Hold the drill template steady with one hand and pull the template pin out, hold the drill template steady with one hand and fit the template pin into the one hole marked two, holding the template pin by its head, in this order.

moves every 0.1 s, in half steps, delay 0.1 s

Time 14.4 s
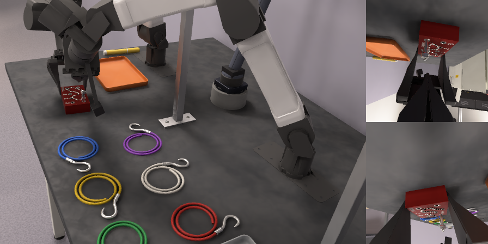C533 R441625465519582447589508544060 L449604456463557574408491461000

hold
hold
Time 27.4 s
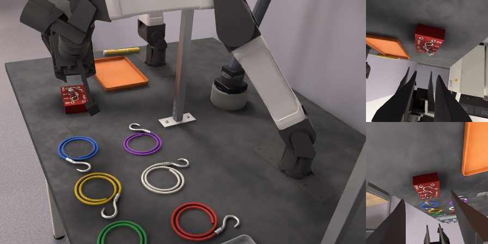C533 R437609478519582447590508544075 L449599445467560573408496462034

hold
R494476493
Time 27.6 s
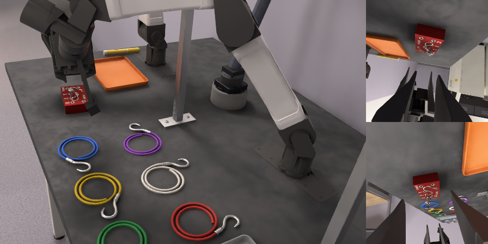C533 R437609478519582447590508544075 L449599445467560573408496462034

hold
hold
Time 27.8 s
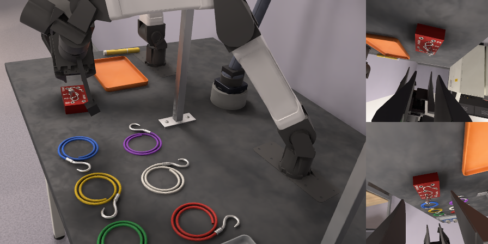C533 R437609478519582447590508544075 L449599445467560573408496462034

hold
hold
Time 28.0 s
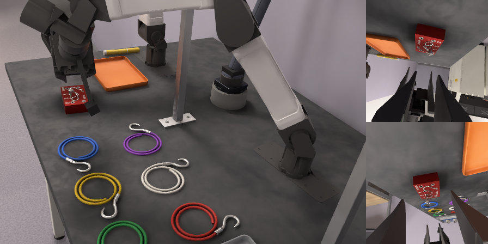C533 R437609478519582447590508544075 L449599445467560573408496462034

hold
hold
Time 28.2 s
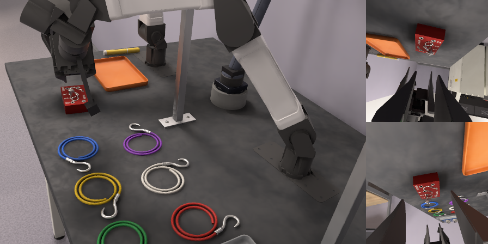C533 R437609478519582447590508544075 L449599445467560573408496462034

hold
hold
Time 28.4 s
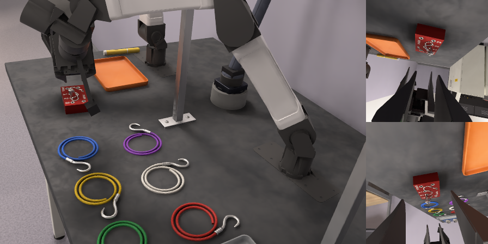C533 R437609478519582447590508544075 L449599445467560573408496462034

hold
hold
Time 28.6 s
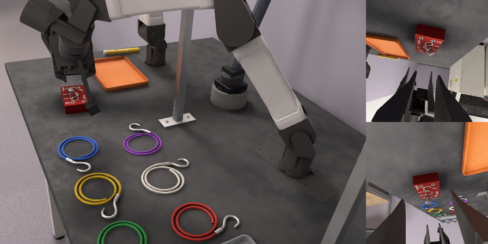C533 R437609478519582447590508544075 L449599445467560573408496462034

done
